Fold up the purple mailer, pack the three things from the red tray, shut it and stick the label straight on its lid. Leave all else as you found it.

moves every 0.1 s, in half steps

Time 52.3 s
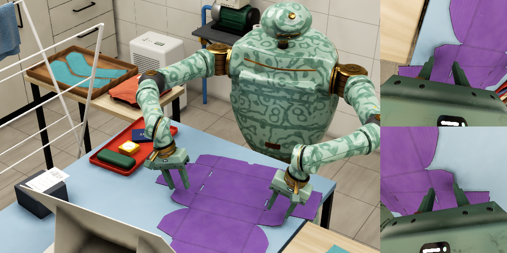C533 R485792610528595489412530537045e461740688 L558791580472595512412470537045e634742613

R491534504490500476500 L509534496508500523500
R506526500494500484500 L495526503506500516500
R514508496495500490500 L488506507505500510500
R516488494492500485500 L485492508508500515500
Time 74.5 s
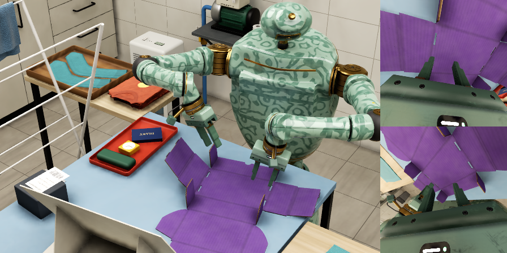C533 R512762624542589481447541574045e456730696 L549787611480598507409479535045e635738613

R529550492534564504500 L601498463504500507500
R534556491532566503500e527506464 L601498463502500507500
R538574490530568503500e527516464 L601500463502500507500
R541590487527568502500e528534462 L599506462504500509500
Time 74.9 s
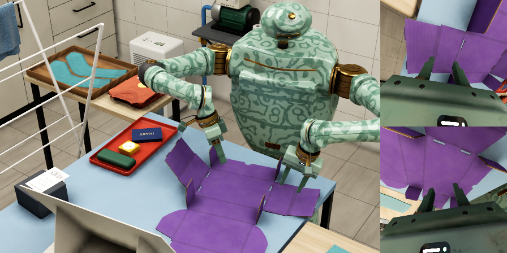C533 R520776622530595487494515599045e462731688 L573787602474596510411472535045e656740617

R543598488525568501500 L584530468506500514500
R541594489523566500500 L564550475508500521500
R527560493514544502500 L537540486
R511522499
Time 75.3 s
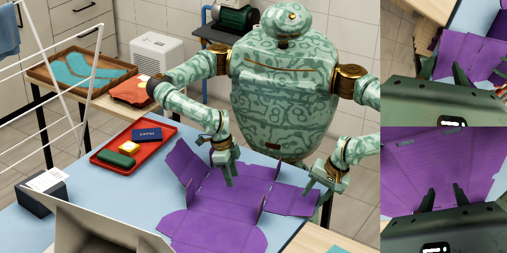C533 R528794619524597491535500594045e468740681 L586794596462591515415460533045e670746623

L499498502500500500500
hold
hold
hold
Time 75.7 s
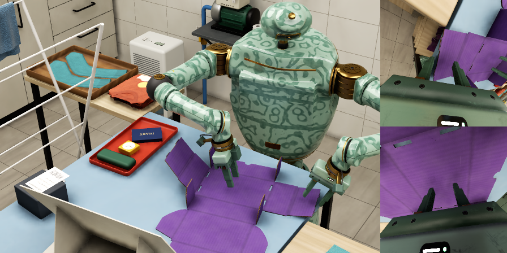C533 R528794619524597490536500593045e468740681 L586794597462591515415459533045e671746623

hold
R505514497500500500535 L498506501
R508528494 L498512499
R508530494 L500514500
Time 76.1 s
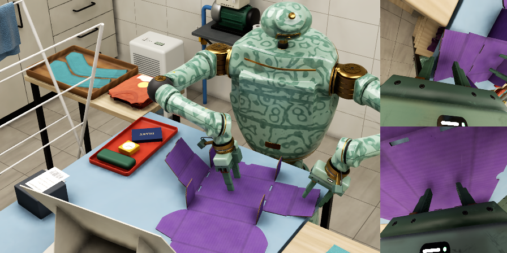C533 R529797619524597491536500593075e469742680 L586795596462591515415460533045e670747623

R505520497 L498508501
R502512501 L492502506501500502500
L486498506502500507500
L486488504506500516500
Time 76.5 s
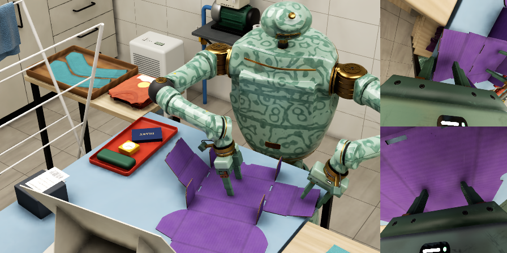C533 R529798618524597491536500593080e470743680 L584796597460591515416458533045e670748623

L491476504509500526500
L489470503512500531500
L481470507512500531500
L470474510509500526500
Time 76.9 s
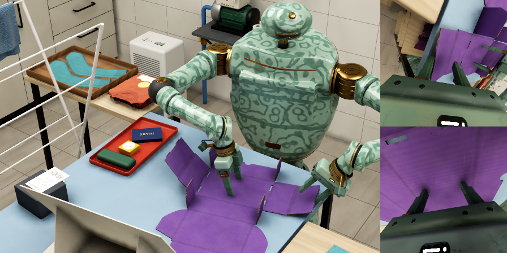C533 R529798618524597491536500593080e470743680 L582791598444580522426440529045e673750625

L463474514508500521500
L463462514506500516500
L465444513505500512500
L458430515
